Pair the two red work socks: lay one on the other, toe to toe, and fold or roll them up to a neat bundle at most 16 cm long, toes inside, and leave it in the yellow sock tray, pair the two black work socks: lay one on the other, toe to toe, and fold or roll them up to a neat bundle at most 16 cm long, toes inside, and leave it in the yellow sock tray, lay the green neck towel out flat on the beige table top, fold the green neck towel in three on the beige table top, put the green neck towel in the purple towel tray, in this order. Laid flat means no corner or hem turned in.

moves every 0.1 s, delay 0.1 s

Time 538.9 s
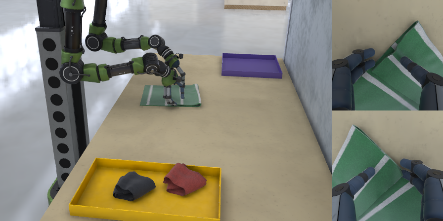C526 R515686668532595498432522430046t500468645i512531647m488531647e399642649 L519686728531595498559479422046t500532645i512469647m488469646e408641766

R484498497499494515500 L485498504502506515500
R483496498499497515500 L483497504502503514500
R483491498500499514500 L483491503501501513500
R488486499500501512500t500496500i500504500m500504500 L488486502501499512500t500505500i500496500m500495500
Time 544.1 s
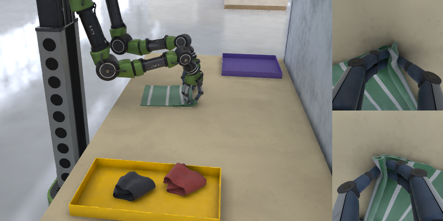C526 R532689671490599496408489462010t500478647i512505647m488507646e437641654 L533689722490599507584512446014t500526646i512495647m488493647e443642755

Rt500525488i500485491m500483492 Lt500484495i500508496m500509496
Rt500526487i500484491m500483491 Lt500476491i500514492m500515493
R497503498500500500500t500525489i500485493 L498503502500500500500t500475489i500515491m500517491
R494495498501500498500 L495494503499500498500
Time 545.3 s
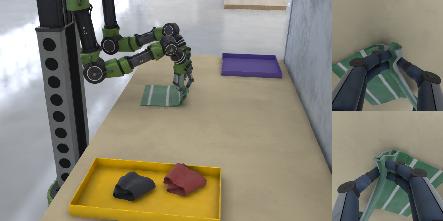C526 R521674671501600501410501456003t500482645i512502645m488502644e423643652 L523674723501600499581499442005t500522644i512500644m488499644e430644759

hold
hold
hold
hold
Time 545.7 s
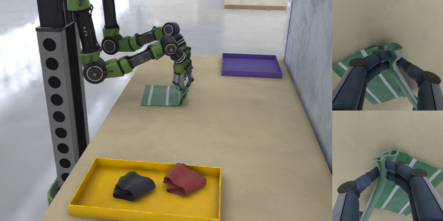C526 R521674671501600501410501456003t500482645i512502645m488502644e423643652 L523674723500600499581499442005t500522644i512500644m488499644e430644759

hold
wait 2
R489495495499499497500 L490496506501501497500
R478490494499497493500 L479491508502502493500
R461486494498495488500 L463487509502504487500
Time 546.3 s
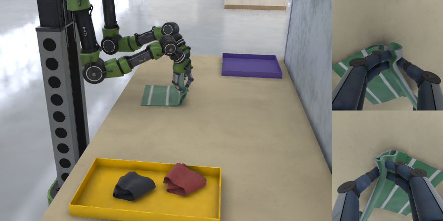C526 R520674671502600501410502456003t500482645i512502645m488501644e422643652 L522673723502600499581498441005t500522644i512500644m488499644e429644760

R448486494497493483500 L451487509502505483500
R439492495496491480500 L442492509502507480500
R436499496496491479500 L439500508502508479500
R439511497495491480500 L442511508503509479500
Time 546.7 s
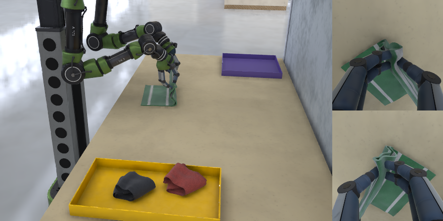C526 R504670672521598499417518448003t500481646i512502645m488500644e400643648 L507670725521598499575483436005t500523645i512500644m488501644e409641768

R446520497495492482500 L448521507503509482500
R457528497496494487500t500525488 L459528506502509486500m500509495
R469531497497495491500 L470531505502509491500
R481529497 L482529504501507495500
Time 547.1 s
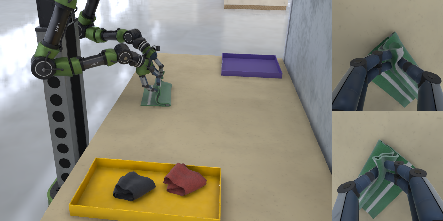C526 R487676673540592498426530440003t500480646i512501645m488499643e372633637 L490676726540592497563470428004t500523645i512501644m488501643e387629787

R489523498 L490523504501505498500
R495514497 L495514503
R497507497
L499502503501501500500
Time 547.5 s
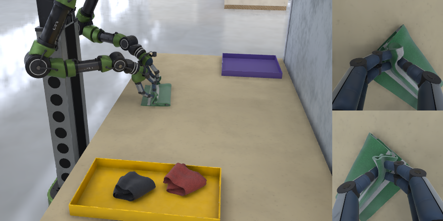C526 R483683673542591498428532438003t500480646i512501644m488499643e367629633 L487683726542591495558469425004t500523645i512501644m488501643e383626791

R499501497
hold
hold
hold
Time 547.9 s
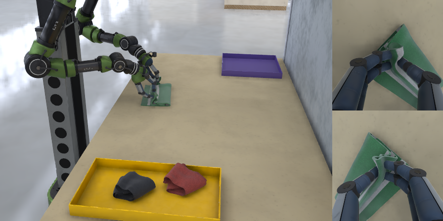C526 R483683673542591498428532438003t500480646i512501644m488499643e367629632 L487683726542591494558469424004t500523645i512501644m488501643e383626791

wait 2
Rm500490495
Rt500520491i500494496m500497497 Lt500482493i500504497m500502498
Rt500504497i500512501m500514502 Lt500495498i500486502m500485502
Rt500491499i500523502m500527503 Lt500507501i500473503m500473504
Rt500487500i500521502 Lt500509500i500476502m500474503
Rt500484501i500524501m500525502 Lt500513501i500477501m500477501
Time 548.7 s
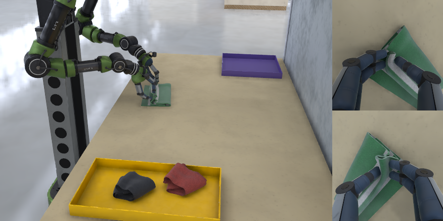C526 R483684672542591497428531438020t500478644i512515646m488515645e367629633 L487683727542591495557469424022t500524645i512485646m488485646e383626790

Rt500493501i500513501m500513501 L500500500t500506500i500488500m500488500
Ri500507500m500506500
hold
Rt500501500
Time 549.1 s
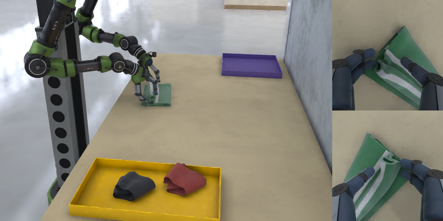C526 R483683672542591497428531438047t500467646i512531647m488531647e367629633 L487683727542591495558469424046t500533645i512469646m488469646e383625790

R499500500 L499500500
R498500499 L498501501
R497501498 L497501502
R496501498 L496501502
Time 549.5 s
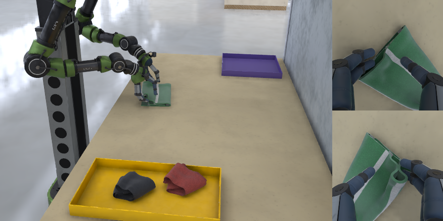C526 R483683672542591497428531438046t500468646i512531647m488531646e367629633 L487684727542591495558469424046t500533645i512469646m488469646e382625791

R495501498 L496501503
R495501498 L495501503
R495501497500499501500 L495501503500500501500
R494501496499498503500 L494501503501501503500
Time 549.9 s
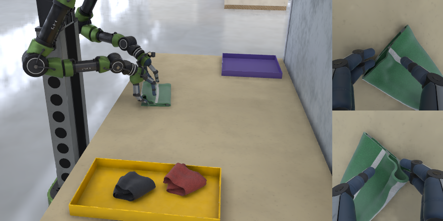C526 R481684671542591497428531438046t500468646i512531647m488531646e365628632 L485684728542591495558469424046t500533645i512469646m488469646e381624791

R493501496498496505500 L493500503502502505500
R491500496498494508500 L492499504503503508500
R490499497497491511500 L490499503504505510500
R489498497497490513500 L489499503504505513500
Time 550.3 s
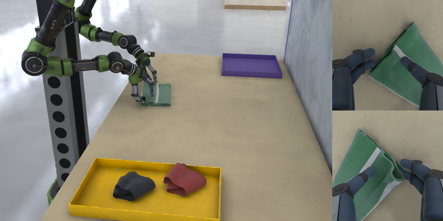C526 R478684670536593497429525434046t500468646i512531647m488531646e364628635 L483684730536593496558475422046t500533645i512469646m488469646e380624790

R488498497498490514500 L487499503504505514500
R486499497499493514500 L486498503503504514500
R484498497500495515500 L484498503502502514500
R484494498500497514500 L484493503501501514500
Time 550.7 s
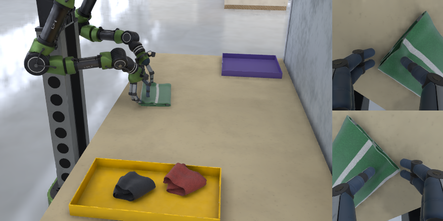C526 R473684669521598499434513426046t500468646i512531647m488531646e365630641 L478684731521598499556487418046t500533645i512469646m488469646e380625785

R486488498500498513500 L485489503501501513500
R493483499501495510500 L493483501500506510500
R502481499502489508500t500498500i500503500m500503500 L502481499498512508500t500503500i500497500m500497500
R516484500504479504500t500495500i500505500m500505500 L515484498496521505500t500505500i500495500m500495500
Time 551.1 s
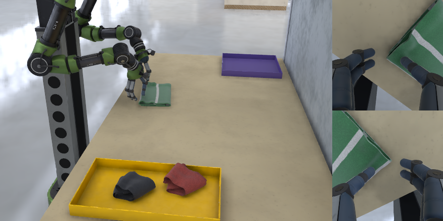C526 R469680669508600500436505423046t500468646i512531647m488531646e368631644 L473680732508600500554496416047t500533645i512469646m488469646e380627782

R527489500506471502500 L526489497494529503500
R535494501507466501500 L534494496493534501500
R538496501507464500500 L537496496492536500500
R534498501507468500500 L533498496493532500500
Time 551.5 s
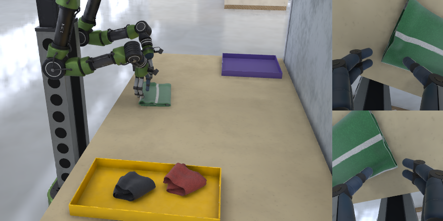C526 R477676669504600508464509407055t500463645i512535647m488535646e382638651 L481676730503600492524491403055t500537645i512464646m488465646e389634767

R527498500506474500500 L527498497495526501500
R516499500504483500500 L516498498497517501500
R507499500
R501499500 L501499500499503500500
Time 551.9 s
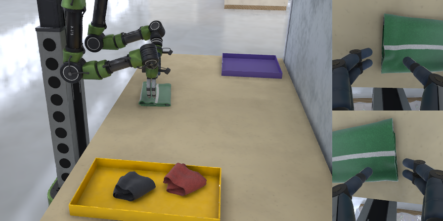C526 R486676669501599515492515401055t500463645i512535647m488535646e400643652 L490676729499599486496486401056t500537645i512464646m488464646e406641762

hold
hold
hold
hold
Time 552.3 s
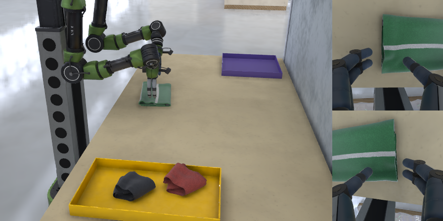C526 R486676669501599516493516401055t500463645i512535647m488535646e401643652 L490676729499599485494485401056t500537645i512464646m488464646e408641761

R499509500 L499509499
R499519500 L499519497
R499530500 L499530496
R500534500 L500533496
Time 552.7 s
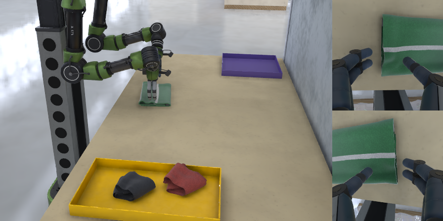C526 R487680669501599515493515401056t500463645i512535647m488535646e401643652 L490680728499599485494485401056t500537645i512464646m488464646e407641762

R500530500 L500529497
R500522500t500504500i500496500m500496500 L500522498t500496500i500504500m500504500
R499513501t500505500i500495500m500495500 L499513498t500495500i500505500m500505500
R499506502t500505500i500495500 L499507498
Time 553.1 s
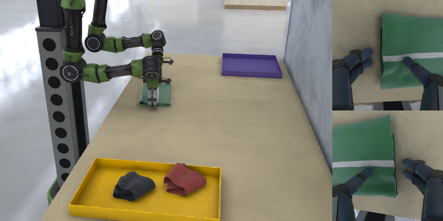C526 R487689669501599516493516401053t500464646i512534646m488534646e400643652 L491689727499599485495485401053t500536645i512466646m488466646e407641762

R498504504500499500500t500505500i500495500m500495500 L498503497499500500500t500495500i500504500m500504500
R499504505t500505500m500496501 L498503496i500504500m500504500
R499504505t500505500i500496501m500496501 L499503495t500495501i500504501m500504501
R499503505t500505500i500496501m500496501 L499503495i500504501m500504501
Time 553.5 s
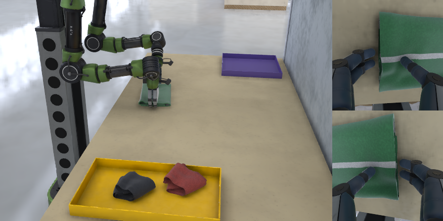C526 R487689670501599515494515401043t500469646i512529646m488529646e400642652 L490689726499599485494485401045t500532645i512470646m488470646e406641762

R499503506t500505500i500496501m500496501 L499503494t500495500i500504501m500504501
R499504506t500505500i500495500m500495500 L499504494t500495499i500504500m500504500
R499504506t500505500i500495500m500495500 L499504494t500494500i500505500m500505500
R499504506t500505500i500495500m500495500 L499504495i500505500m500505500
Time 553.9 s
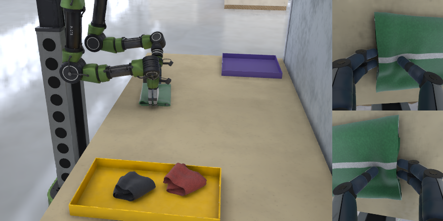C526 R487689672501599515494515401033t500475646i512525647m488525647e400643651 L490690725499599485494485401034t500526645i512474646m488474646e407641763

R499504506t500505500i500495500m500495500 L499504495t500496500
R499504506t500505500i500495500m500495500 L499504495t500496500i500504500m500504500
R499504505t500504500i500495500m500495500 L499504495t500496500i500504500m500504500
R499504505t500504500i500495500m500495500 L499504494t500497501
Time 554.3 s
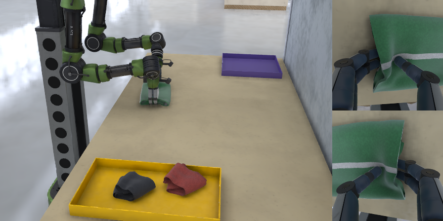C526 R487690674501599516494516401021t500481645i512520646m488519646e400643651 L490690723499599484494484401024t500520645i512479646m488479646e407641763

R499504505t500503501i500495500m500495500 L499504495t500497501i500504501m500504501
R499504505t500503501i500495500m500495500 L499504495t500498501i500504500
R499504505t500503501i500495500m500495500 L499504495t500498501i500504500m500504500
R499505505t500503501i500494500m500494500 L499505495t500498501i500505500m500505500
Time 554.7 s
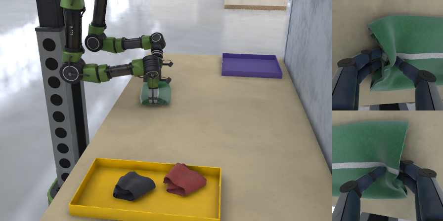C526 R487690675501599516494516401014t500486645i512517647m488516647e400642651 L490690721499599484494484401015t500515644i512482647m488482647e407641764

R499505505t500498500i500493499m500493499 L499505495t500498501i500505500m500506500
R499505504i500493499m500493499 Lt500503501i500506500
Ri500492499m500492499 L499505497t500503501i500507499m500506499
Rt500498501i500493499m500493499 Li500507499m500507499
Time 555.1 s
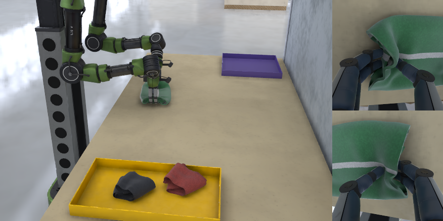C526 R487690677501599516494516401012t500485645i512513647m488513647e400642650 L490690720499599484494484401013t500514645i512484647m488484647e407641764

Rt500498501i500493499m500493499 L499505499i500507499m500507499
Ri500492499m500492499 Li500507499
Lt500501500i500507499m500507499
Rt500499501i500492499m500492499 Li500508499m500502499
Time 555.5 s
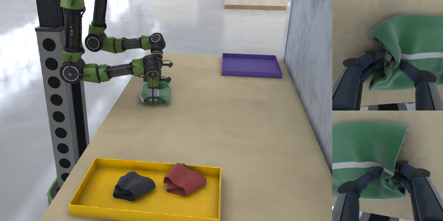C526 R487690677501599516494516401011t500482645i512509648m488509648e400643650 L490690720499599484494484401012t500516645i512488648m488487648e407641764

Ri500492498m500494498 Lt500497499i500505498m500505498
Rt500505499i500493497m500493497 Lt500487496i500511495m500511495
Rt500515494i500487493m500487493 Lt500479491i500517491m500518492
Rt500523490i500481490m500481490 Lt500477489i500519490m500519491
